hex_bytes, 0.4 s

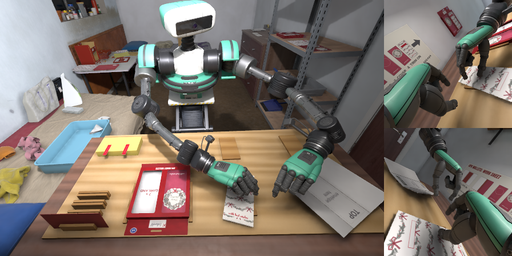R 149 484 304, 54 78 -32, 67 -62 -40, 21, tips 14 20 125, 16 69 125, 6 43 74, -10 40 66, -21 40 59. L 228 452 288, -32 91 -25, 71 41 57, 20, tips 15 -22 125, 15 -72 126, 6 -43 74, -10 -40 66, -22 -39 59. Base. Camera 542, -3 60 80, 100 5 0

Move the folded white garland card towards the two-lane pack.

7A47145ADADC72E943D4880C8427F68008008008008008008008008008008008007F96798277596CD48E5F57FF9198038076EA803800800800800800800800800800800800800
